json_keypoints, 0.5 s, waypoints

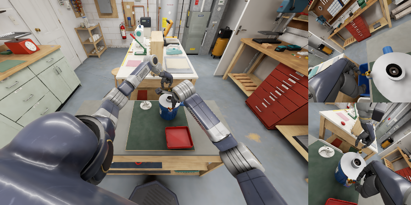R 528 166 220, -1 0 -100, 93 37 0, 0, tips 16 37 122, 17 54 122, 6 44 73, -10 40 65, -21 39 59. L 680 289 213, 0 0 -100, -82 58 0, 19, tips 15 -23 124, 15 -71 126, 6 -44 74, -10 -40 66, -21 -39 60. Base. Head 31 46. Camera 104 44 686, 59 36 -72, 52 -85 0
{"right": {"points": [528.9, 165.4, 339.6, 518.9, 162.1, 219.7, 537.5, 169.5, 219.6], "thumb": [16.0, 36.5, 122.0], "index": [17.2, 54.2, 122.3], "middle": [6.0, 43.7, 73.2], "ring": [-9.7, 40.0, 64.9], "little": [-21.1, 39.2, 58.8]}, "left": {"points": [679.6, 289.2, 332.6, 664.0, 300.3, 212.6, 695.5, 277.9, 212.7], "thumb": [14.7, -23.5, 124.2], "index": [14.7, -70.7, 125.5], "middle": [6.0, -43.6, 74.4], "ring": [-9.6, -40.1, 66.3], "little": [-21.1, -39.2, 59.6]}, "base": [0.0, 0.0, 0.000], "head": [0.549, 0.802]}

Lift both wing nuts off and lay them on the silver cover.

{"right": {"points": [530.0, 164.2, 339.7, 516.3, 159.5, 219.7, 543.1, 169.8, 219.7], "thumb": [15.0, 29.5, 124.0], "index": [15.2, 64.2, 125.3], "middle": [6.0, 43.7, 74.2], "ring": [-9.7, 40.0, 65.9], "little": [-21.1, 39.2, 59.8]}, "left": {"points": [692.0, 273.8, 339.3, 685.9, 281.2, 219.3, 699.5, 266.5, 219.4], "thumb": [15.7, -40.9, 120.2], "index": [17.0, -50.0, 120.6], "middle": [6.0, -43.6, 72.4], "ring": [-9.6, -40.1, 64.3], "little": [-21.2, -39.2, 57.6]}}
